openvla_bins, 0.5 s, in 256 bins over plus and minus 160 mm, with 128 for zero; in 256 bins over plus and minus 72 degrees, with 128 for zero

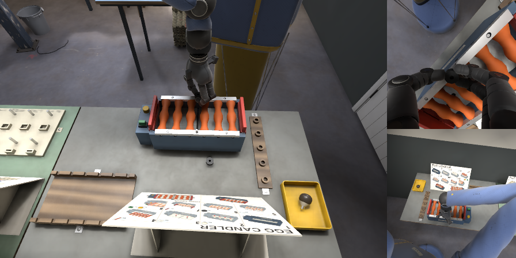R 20 -128 834, 2 56 83, 58 67 -46, 16, tips 0 -23 159, 15 14 159, -15 18 160. Base. Camera 1570, -2 -56 -83

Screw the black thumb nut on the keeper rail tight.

128 128 128 128 145 155 0 128 120 132 128 131 131 128 137 132 128 128 128
